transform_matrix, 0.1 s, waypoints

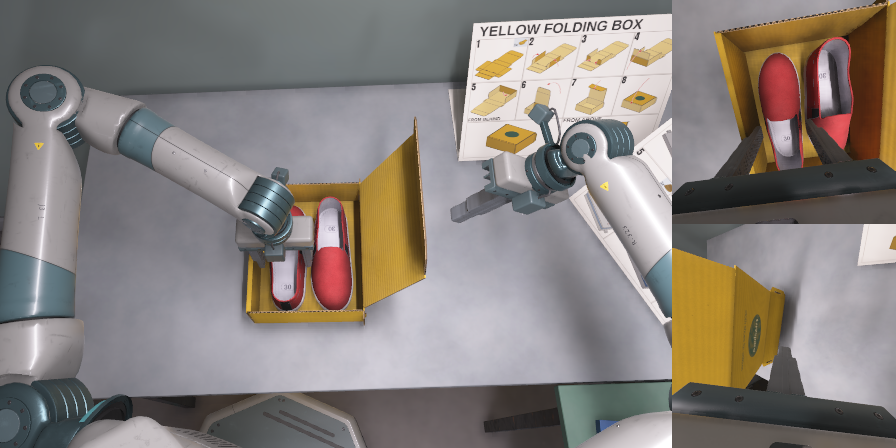R 608 -170 228, -21 50 -84, 33 -77 -54, 0. L 462 108 70, 0 0 -100, 40 -92 0, 79. Base. Camera 200 -139 1080, 34 17 -93, 39 -92 -3
right matrix: 0.920 0.332 -0.208 0.608 0.392 -0.775 0.496 -0.170 0.003 -0.538 -0.843 0.228; gripper: 0.000
left matrix: 0.917 0.399 -0.001 0.462 0.399 -0.917 0.000 0.108 0.000 0.000 -1.000 0.070; gripper: 0.079
base: 0.000 0.000 0.000

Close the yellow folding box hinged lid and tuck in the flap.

right matrix: 0.920 0.332 -0.209 0.608 0.392 -0.775 0.496 -0.170 0.003 -0.538 -0.843 0.228
left matrix: 0.917 0.399 0.003 0.462 0.399 -0.917 0.000 0.109 0.003 0.002 -1.000 0.094
